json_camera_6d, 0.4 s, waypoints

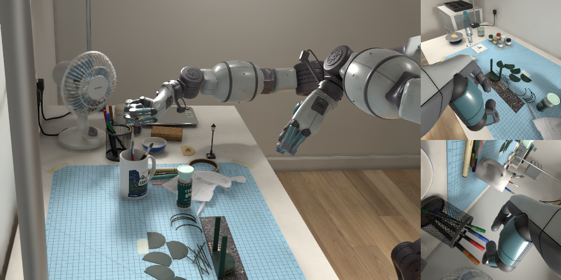R -272 -86 1660, -99 11 -8, 13 53 -84, 14, tips 24 34 133, 26 82 135, 9 54 92. L 174 15 1328, -51 66 55, 24 -51 83, 9, tips 25 -37 133, 26 -79 135, 9 -55 92. Camera 1555, 8 -90 -42
{"right": {"position": [-0.272, -0.086, 1.660], "rotation": [0.054, 0.840, 0.540, 0.127, 0.531, -0.838], "gripper": 0.014, "thumb": [0.024, 0.034, 0.133], "index": [0.026, 0.082, 0.135], "middle": [0.009, 0.054, 0.092]}, "left": {"position": [0.174, 0.015, 1.328], "rotation": [-0.828, -0.553, -0.095, 0.244, -0.507, 0.827], "gripper": 0.009, "thumb": [0.025, -0.037, 0.133], "index": [0.026, -0.079, 0.135], "middle": [0.009, -0.055, 0.092]}}

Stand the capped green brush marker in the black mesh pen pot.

{"right": {"position": [-0.238, -0.112, 1.652], "rotation": [0.054, 0.840, 0.541, 0.127, 0.531, -0.838], "gripper": 0.014, "thumb": [0.024, 0.034, 0.133], "index": [0.025, 0.082, 0.135], "middle": [0.009, 0.054, 0.092]}, "left": {"position": [0.174, 0.015, 1.328], "rotation": [-0.828, -0.553, -0.095, 0.244, -0.507, 0.827], "gripper": 0.009, "thumb": [0.025, -0.038, 0.133], "index": [0.026, -0.079, 0.135], "middle": [0.009, -0.055, 0.093]}}
